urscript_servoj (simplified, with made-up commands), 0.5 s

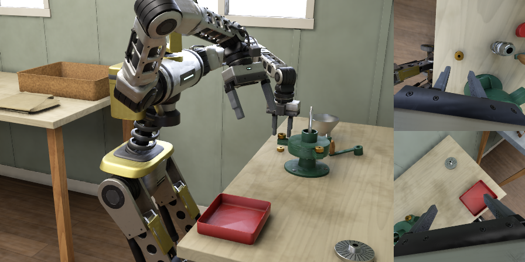R joints 149 32 -117 128 106 -82 -68, 366 -152 1092, 44 -25 -86, -50 -87 0, 110. L joints 107 73 -117 123 88 -78 -45, 353 303 882, 0 0 -100, 100 -7 0, 42. Torso joints 376. Base. Camera 638 -1287 1425, -34 88 -32, 93 36 0
right: servoj([2.6001, 0.5608, -2.0479, 2.2317, 1.8506, -1.4304, -1.1790])
right: rq_move(0)
left: servoj([1.8657, 1.2758, -2.0455, 2.1398, 1.5406, -1.3609, -0.7931])
left: rq_move(159)
set_torso([0.376])
set_base([0.000, 0.000, 0.0000])

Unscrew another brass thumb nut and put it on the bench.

right: servoj([2.6016, 0.5610, -2.0464, 2.2295, 1.8534, -1.4324, -1.1818])
left: servoj([1.9516, 1.1655, -1.9907, 2.1502, 1.6603, -1.4343, -1.6078])
set_torso([0.375])
set_base([0.000, 0.000, 0.0001])
